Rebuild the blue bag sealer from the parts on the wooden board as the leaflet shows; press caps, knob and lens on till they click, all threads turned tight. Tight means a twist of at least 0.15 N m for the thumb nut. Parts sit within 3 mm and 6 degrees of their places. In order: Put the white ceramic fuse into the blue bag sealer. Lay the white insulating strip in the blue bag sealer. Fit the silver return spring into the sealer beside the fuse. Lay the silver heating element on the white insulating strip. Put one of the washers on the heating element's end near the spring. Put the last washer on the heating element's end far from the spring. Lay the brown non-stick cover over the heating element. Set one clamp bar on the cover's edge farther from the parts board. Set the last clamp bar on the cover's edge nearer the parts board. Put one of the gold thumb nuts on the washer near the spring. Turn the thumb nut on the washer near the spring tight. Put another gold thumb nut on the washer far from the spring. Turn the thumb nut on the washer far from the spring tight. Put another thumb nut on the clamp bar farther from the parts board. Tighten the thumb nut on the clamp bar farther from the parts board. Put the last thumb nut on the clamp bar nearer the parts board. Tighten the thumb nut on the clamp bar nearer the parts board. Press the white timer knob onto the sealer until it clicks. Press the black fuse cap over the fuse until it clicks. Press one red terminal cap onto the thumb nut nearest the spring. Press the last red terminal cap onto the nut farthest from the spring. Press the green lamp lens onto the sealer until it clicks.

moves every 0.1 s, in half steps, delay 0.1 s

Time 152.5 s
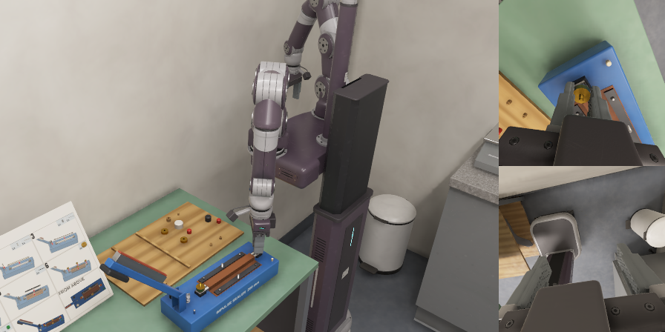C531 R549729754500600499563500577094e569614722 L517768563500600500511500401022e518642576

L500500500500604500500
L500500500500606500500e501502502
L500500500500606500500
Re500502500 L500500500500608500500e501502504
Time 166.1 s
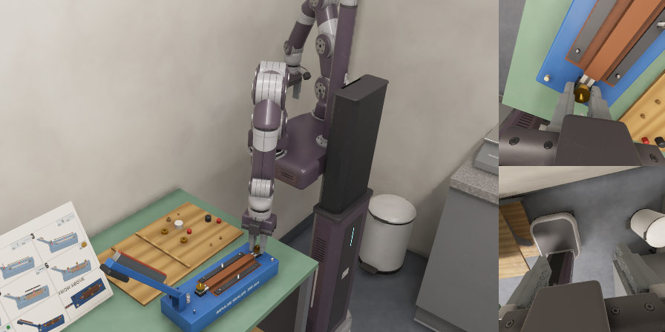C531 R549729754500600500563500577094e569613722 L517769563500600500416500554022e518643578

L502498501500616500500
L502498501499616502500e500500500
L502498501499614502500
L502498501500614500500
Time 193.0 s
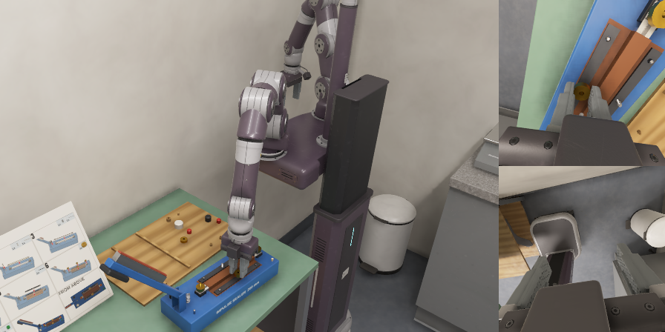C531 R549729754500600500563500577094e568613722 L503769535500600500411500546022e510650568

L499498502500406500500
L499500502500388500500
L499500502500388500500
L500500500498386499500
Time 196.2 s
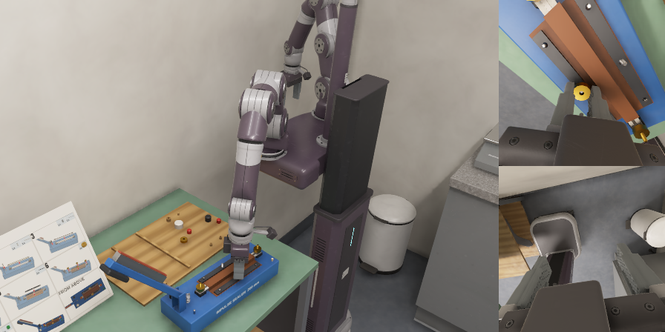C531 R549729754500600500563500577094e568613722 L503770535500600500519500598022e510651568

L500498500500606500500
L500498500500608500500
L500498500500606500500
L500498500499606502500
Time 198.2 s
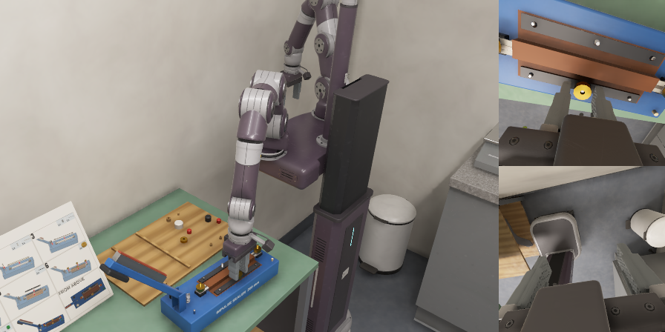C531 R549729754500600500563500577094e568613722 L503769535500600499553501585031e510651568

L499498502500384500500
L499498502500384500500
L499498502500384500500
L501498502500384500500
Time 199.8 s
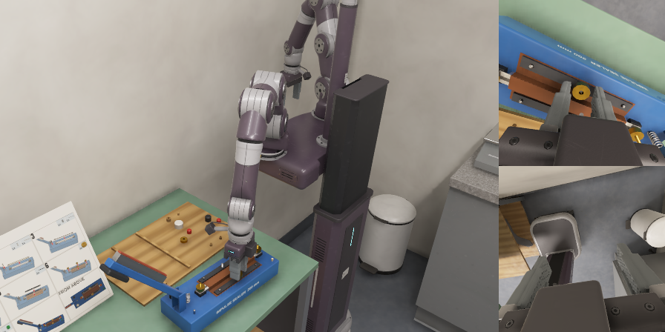C531 R549729754500600500563500577094e568613722 L503769535500600500475500403031e510650568

L499500502500386500500
L501500502500386500500
L501498502500392500495
L499498502500428500500
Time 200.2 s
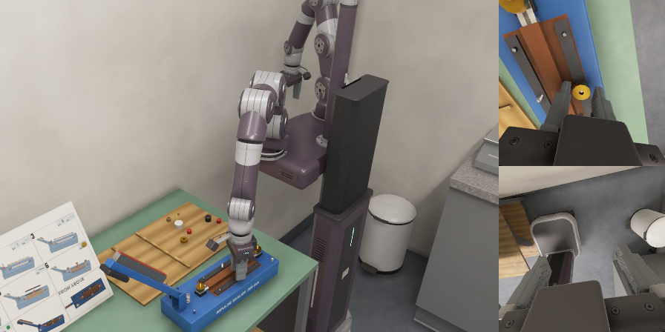C531 R549729754500600500563500577094e568613722 L503769535500600500546500411031e510651568

L500498500500468500495
L500498500498498499500
L500498500498518499495
L500498500500558500500
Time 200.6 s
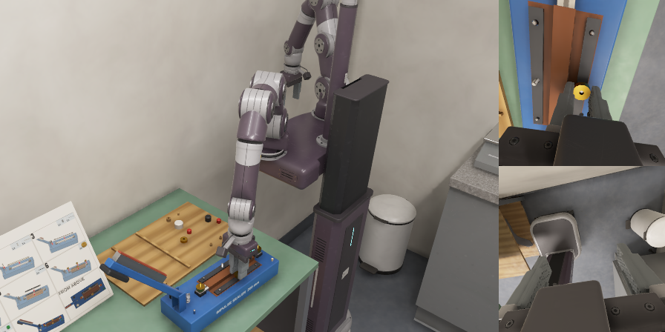C531 R549729754500600500563500577094e568613722 L503769535500600500572500431023e510650568

L500500500500594500500
L502500501500610500500
L502500501500616500500
L500500500500616500500
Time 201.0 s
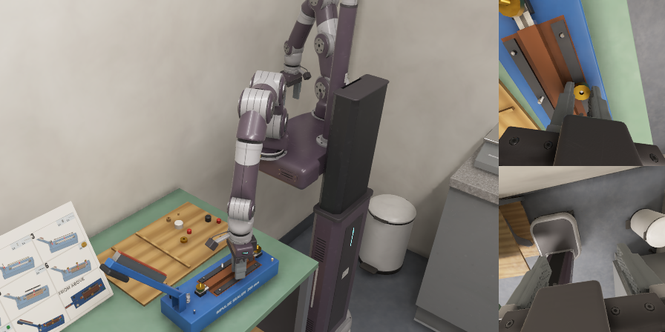C531 R549729754500600499563500577094e568613722 L503769535500600500523500403022e510651568

Re498500499 L500500500500616500500e502504507
L500500500500616500500
L500500500500614500500
L500500500502616501500
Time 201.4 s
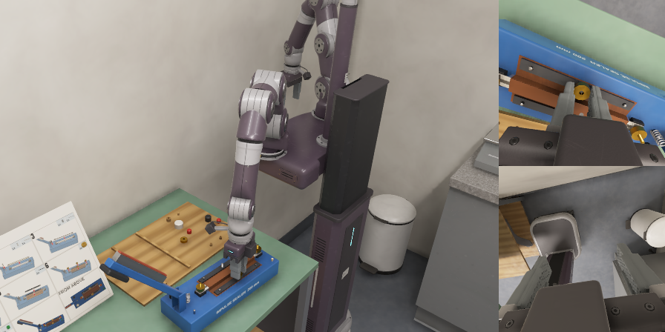C531 R550729754500600500563500577094e568613722 L503769535500600500443500418022e510651568

L500500500502616501500
L500500500500614500500
L500498500499616502500
L500500500499616502500
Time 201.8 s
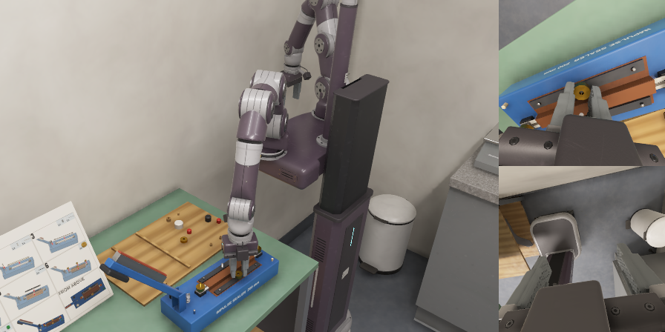C531 R550729754500600500563500577094e568613722 L503769535500600500401500487022e510651568

L500500500500614500500
L500500500500616500500
L500500500500616500500
L500500500500616500500
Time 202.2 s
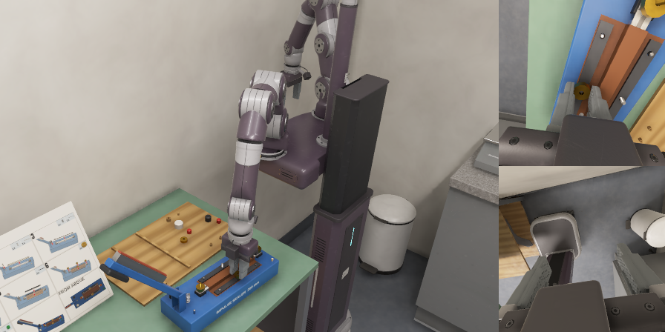C531 R550729754500600500563500577094e568613722 L503770535500600500431500573022e510651568

L500500500499614502500
L500500500499616502500
L500500500500616500500
L500500500500618500500
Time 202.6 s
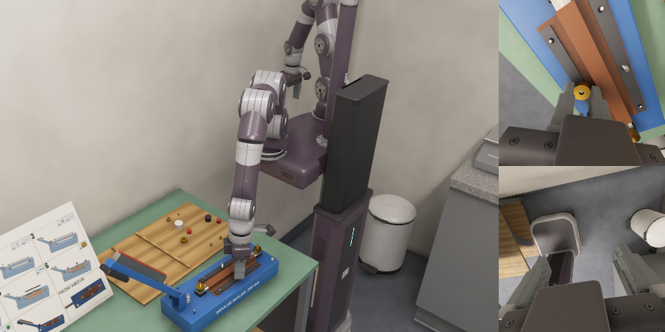C531 R550729754500600500563500577094e568613722 L503770535500600500496500600022e510651568

L500500500500616500500
L500500500500614500500
L500500500499616502500
L500500500499616502500
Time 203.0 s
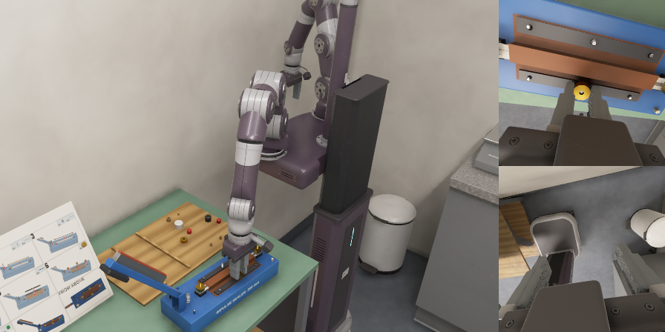C531 R550729754500600499563500577094e568613722 L503770535500600500572500569022e510651568

L500500500500606500500
L499498502500570500500
hold
hold
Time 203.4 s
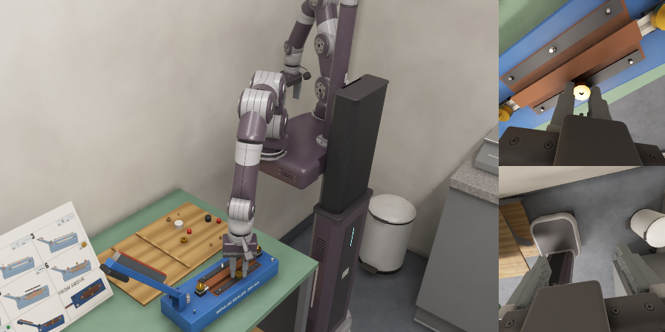C531 R549729754500600500563500577094e568613722 L503770535500600500600500506022e510651568

hold
L500498500500498500510
L500498500500486500509
L499498502498448499500
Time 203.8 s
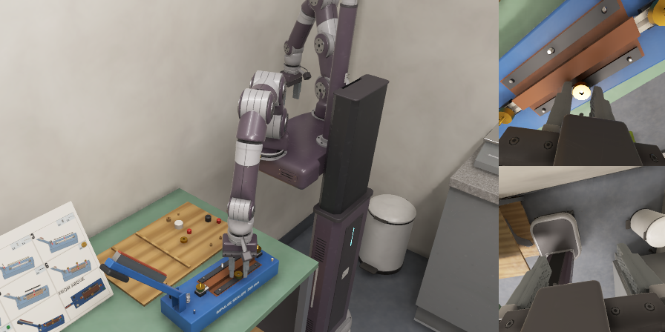C531 R549729754500600500563500577094e568613722 L503770535500600500600500505032e510651568

L501498502498410499500
L501498502500390500500
L501498502500386500500
L499498502500386500500
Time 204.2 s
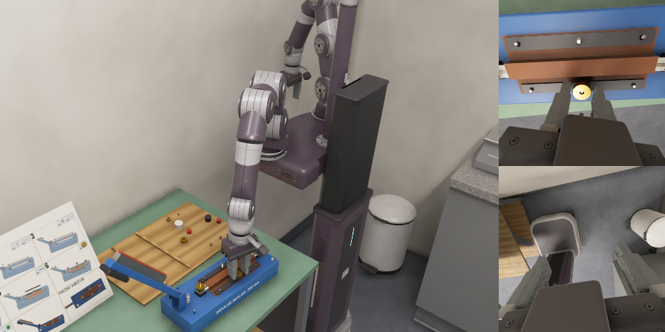C531 R549729754500600500563500577094e568613722 L503769535500600500577500564031e510651568

L499498502500384500500
L499498502500382500500
L501498502500384500500
L502498501500384500500
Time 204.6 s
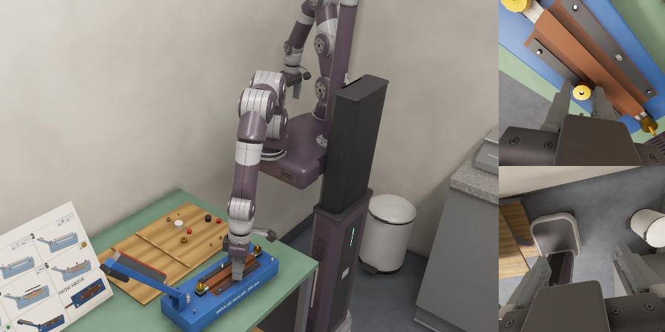C531 R549729754500600500563500577094e568613722 L503769535500600500504500600031e510651568

L500498500500384500500
L499498502501384498500
L499498502501384498500
L499498502500386500500
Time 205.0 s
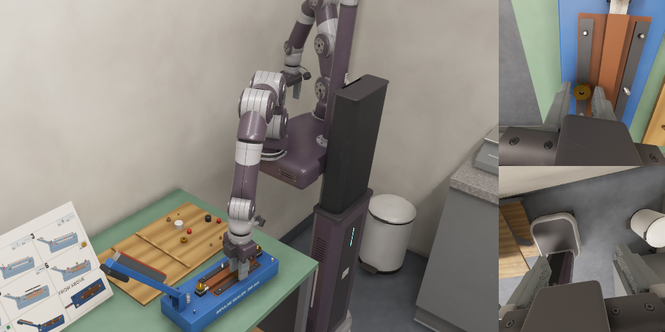C531 R549729754500600500563500577094e568613722 L503769535500600500428500569031e510650568

L500498500498386499500
L502498501498386499500
L501498502500384500500
L499500502500384500500
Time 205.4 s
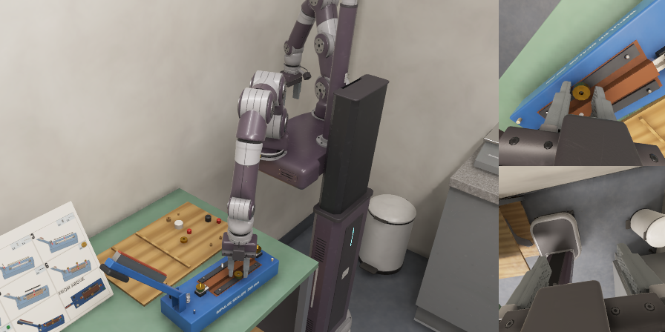C531 R549729754500600500563500577094e568613722 L503769535500600500400500494031e510650568

L500500500500384500500
L500498500500384500500
L501498502500386500500
Re498500499 L501498502498386499500e502502507
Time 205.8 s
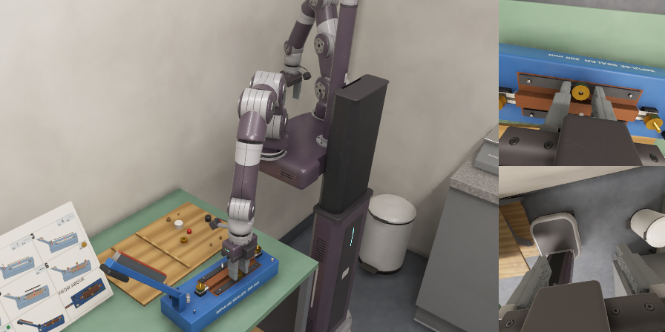C531 R549729754500600500563500577094e568613722 L503769535500600500438500421031e510651567

L499498502498384499500
L499498502500384500500
L500500500500386500500
L500500500500384500500
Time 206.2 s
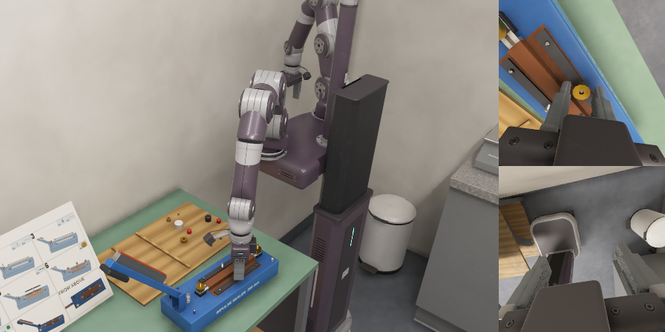C531 R549729754500600500563500577094e568613723 L503769535500600500517500401031e510651568

L499500502498392499495
L501498502498428499500
L501498502500470500495
L502498501500498500495
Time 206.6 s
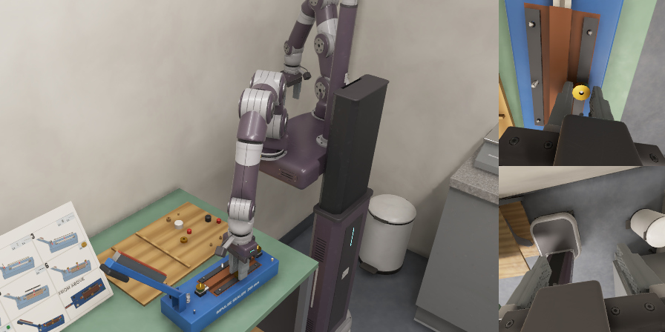C531 R549729754500600500563500577094e568613723 L503770535500600500572500431024e510651568

L500498500500518500495
L500498500500556500500
L500500500500592500500
L500498500500612500495
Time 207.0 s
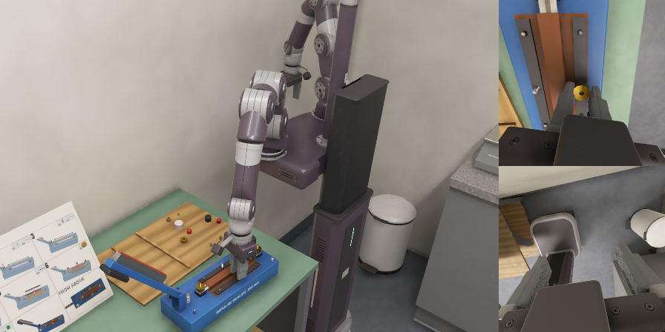C531 R549729754500600500563500577094e568613723 L503770535500600500552500414023e510651568

L500498500500616500500
L500498500500614500500
L500498500500616500500
L500500500500616500500
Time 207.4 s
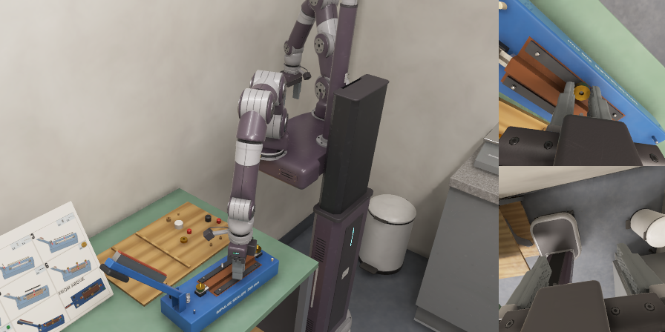C531 R549729754500600500563500577094e568613723 L503770535500600500472500404022e510651568

L500500500502616501500
L500498500502618501500
L500498500500616500500
L500498500499616502500
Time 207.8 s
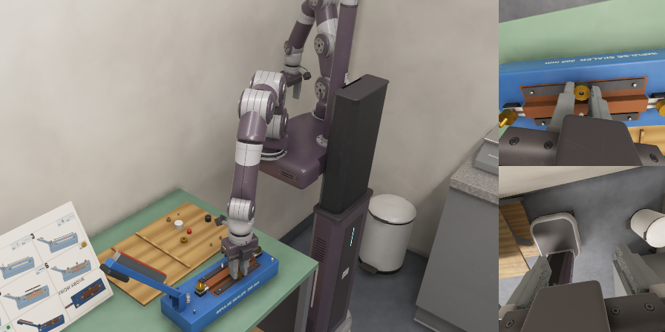C531 R549729754500600500563500577094e568613723 L503770535500600500406500467022e510651568

L500498500499616502500
L500500500500616500500
L500500500500616500500
L500500500500616500500
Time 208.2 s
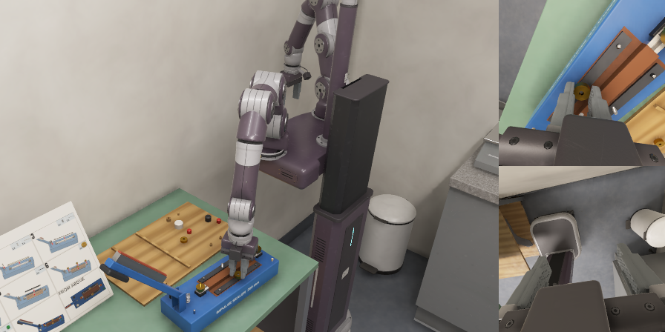C531 R550729754500600499563500577094e568613722 L503770535500600500408500538022e510651567

L500500500500616500500
L500500500500616500500
L500500500500616500500
Re500500500 L500500500499616502500e502504507
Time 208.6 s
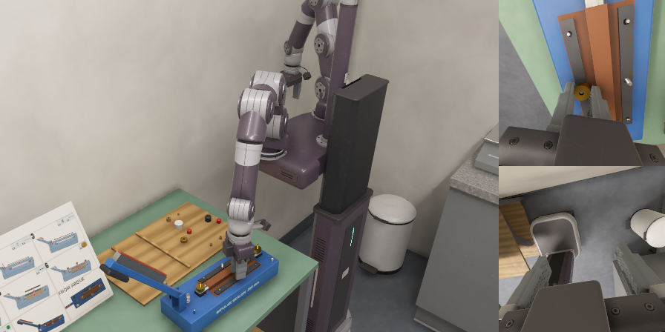C531 R550729754500600499563500577094e568613723 L503770535500600500466500594022e510651567

L500500500499616502500
L500500500500616500500
L500500500500616500500
L500500500500614500500
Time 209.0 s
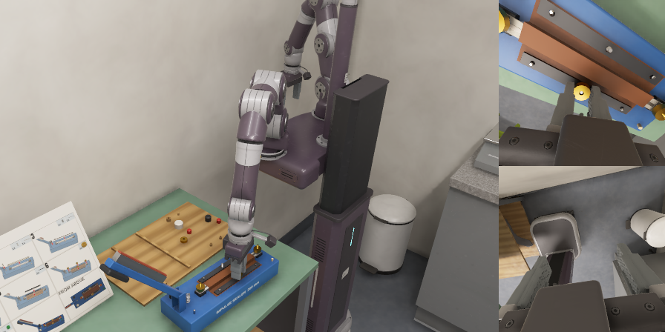C531 R550729754500600499563500577094e568613723 L503770535500600500548500588022e510651568

L500500500500616500500
L500500500500616500500
L500500500499608502500
L500500500499570502500
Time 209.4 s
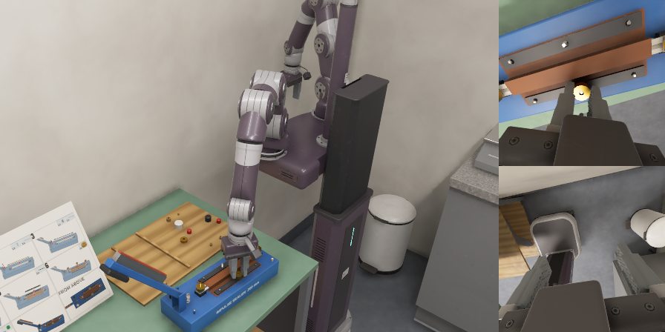C531 R550729754500600499563500577094e568613723 L503770535500600500597500525022e510651568

hold
hold
L500498500500500500500
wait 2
L500498500498496499510
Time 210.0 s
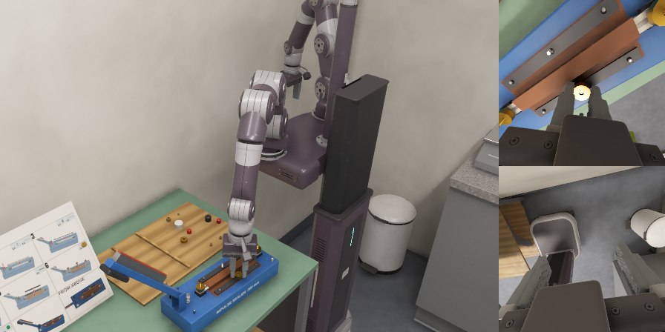C531 R549729754500600500563500577094e568613723 L503770535500600500600500504022e510651568

L500498500498486499509
L500498500500450500500
L501498502500410500500
L501498502500388500500
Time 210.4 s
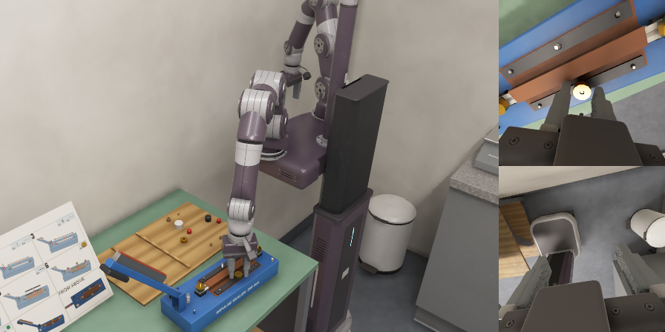C531 R549729754500600500563500577094e568613723 L503770535500600500596500528031e510651568

L501498502500386500500
L499498502500384500500
L499498502500384500500
L499498502500384500500
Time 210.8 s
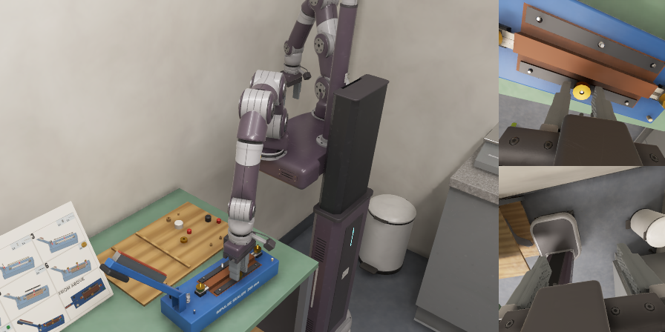C531 R549729754500600500563500577094e568613723 L503770535500600500544500590031e510651568

L502498501501384498500
L502498501501384498500
L499498502500384500500
L499498502498384499500
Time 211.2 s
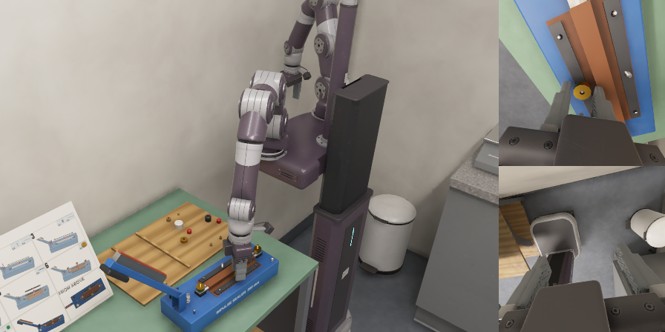C531 R549729754500600500563500577094e568613723 L503770535500600500463500593031e510651568

L499498502500384500500
L499498502500386500500
L502498501500386500500
L502500501500386500500
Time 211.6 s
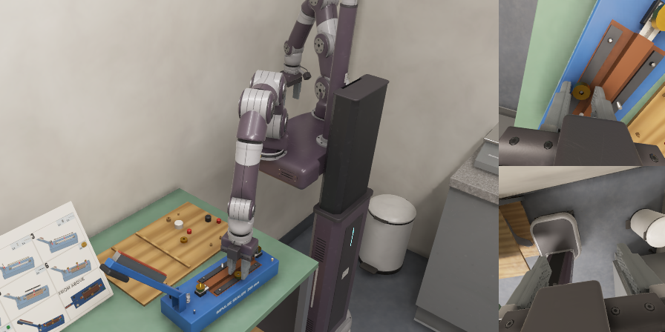C531 R549729754500600500563500577094e568613723 L503769535500600500403500524031e510651568

L499500502500386500500
L499498502500386500500
L499498502500384500500
L501498502500384500500
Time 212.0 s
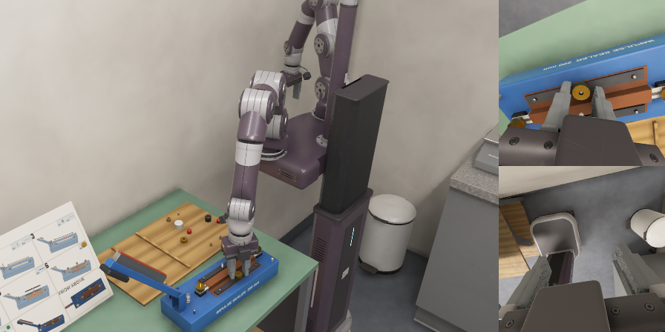C531 R549729754500600500563500577094e568613723 L503770535500600500417500445031e510651568

L501498502500384500500
L499498502500384500500
L499498502501386498500
L499500502501386498500
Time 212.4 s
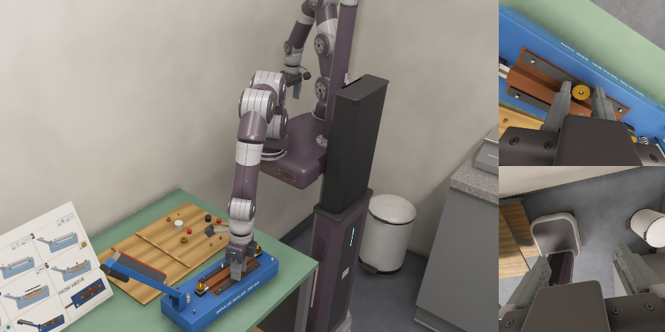C531 R549729754500600500563500577094e568613723 L503770535500600500486500401031e510651568

L500500500498386499500
L500500500498384499500
L501498502498392499495
L501498502500426500500
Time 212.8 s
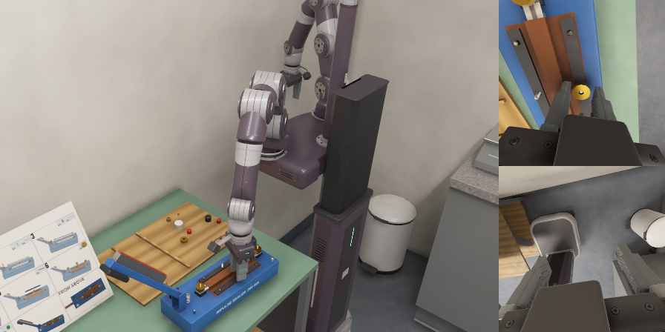C531 R549729754500600500563500577094e568613723 L503770535500600500555500417031e510651567

L501498502500468500495
L500500500500498500500
L500500500500518500495
L500500500500558500500
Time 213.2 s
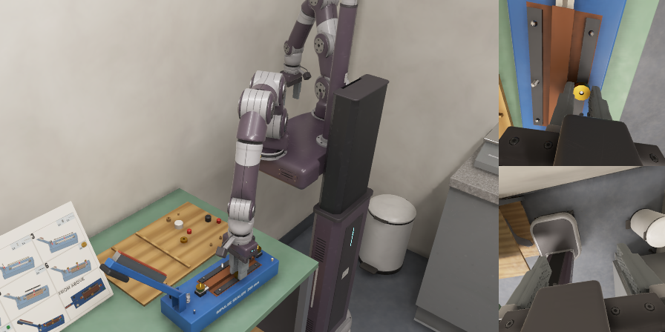C531 R549729754500600500563500577094e568613723 L503770535500600500571500429023e510651567

L500500500500594500500
L500500500500612500500
L500500500500614500500
Re500500500 L500500500500614500500e502504507
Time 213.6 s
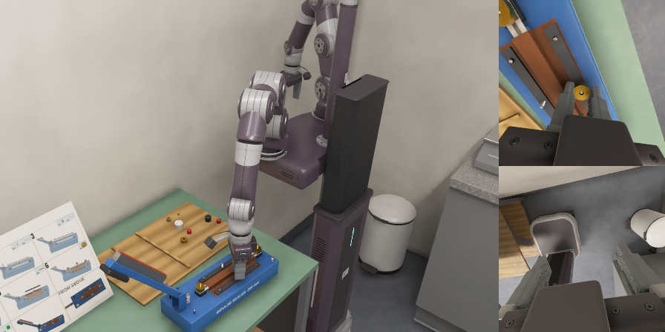C531 R550729754500600500563500577094e568613723 L503770535500600500513500401022e510651567

L500500500500616500500
L500500500500616500500
L500500500502616501500
L500500500502614501500
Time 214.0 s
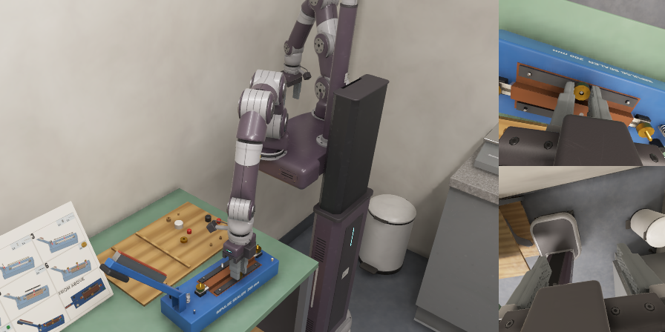C531 R550729754500600499563500577094e568613723 L503770535500600499435500424022e510651568

L500500500500616500500
L500500500499618502500
L500500500499616502500
L500500500500614500500
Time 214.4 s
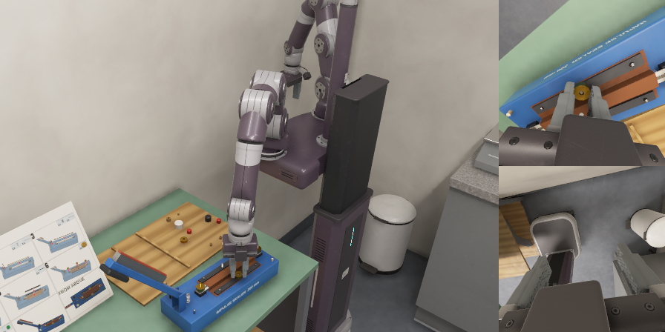C531 R550729754500600499563500577094e568613723 L503770535500600500400500498022e510651568

L500500500500616500500
L500500500500616500500
L500500500500616500500
L500500500500614500500
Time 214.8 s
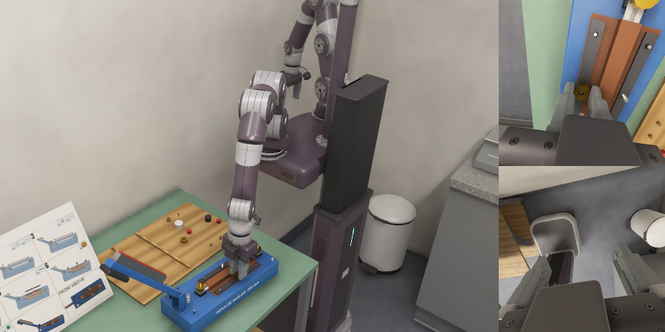C531 R549729754500600499563500577094e568613723 L503770535500600500432500573022e510651568

L500500500500614500500
L500500500500614500500
L500498500500616500500
L500500500499616502500
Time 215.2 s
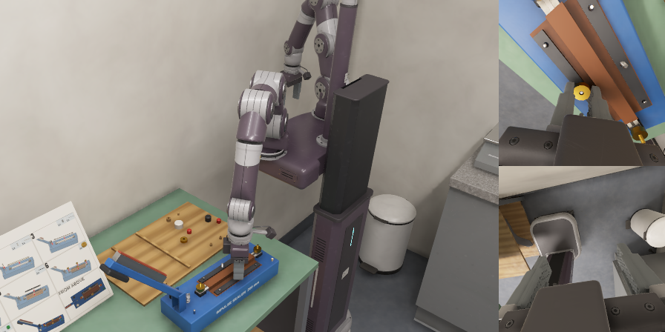C531 R550729754500600499563500577094e568613723 L503770535500600500507500600022e510651568

L500500500499616502500
L500500500500614500500
L500500500500616500500
L500498500500616500500
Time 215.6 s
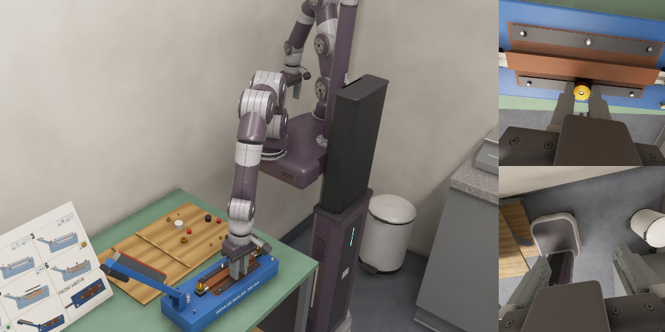C531 R550729754500600499563500577094e568613723 L503770535500600500579500561022e510651568

L500498500500608500500
L500498500500570500500
hold
L500498500499504502500
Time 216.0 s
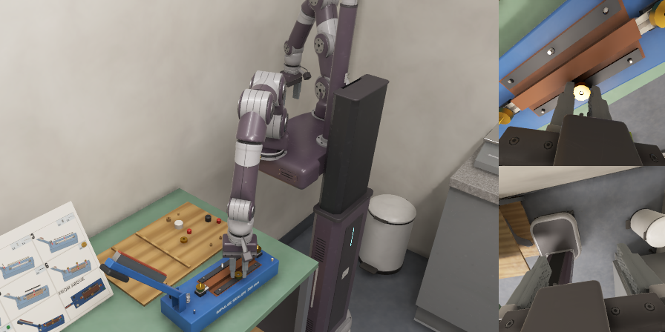C531 R550729754500600500563500577094e568613723 L503770535500600500600500504022e510651567

hold
hold
L500498500500496500510
L500498500498486499509
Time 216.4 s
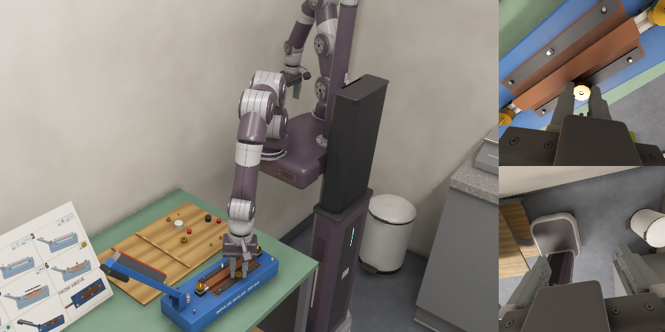C531 R549729754500600500563500577094e568613723 L503770535500600500600500504022e510651567

L500498500498448499500
L501498502500410500500
L501498502500388500500
L501498502500384500500
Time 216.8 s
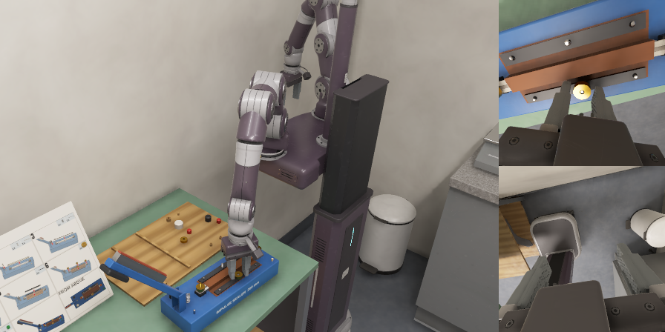C531 R549729754500600500563500577094e568613723 L503770535500600500588500547031e510651568

L499498502500386500500
L499498502500384500500
L499498502500386500500
L501498502500386500500
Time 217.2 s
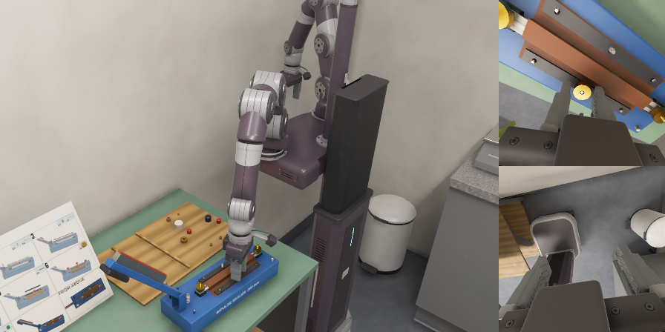C531 R549729754500600500563500577094e568613723 L503770535500600500524500597031e510651567

L501498502501384498500
L499498502501384498500
L499498502500386500500
L500498500500386500500
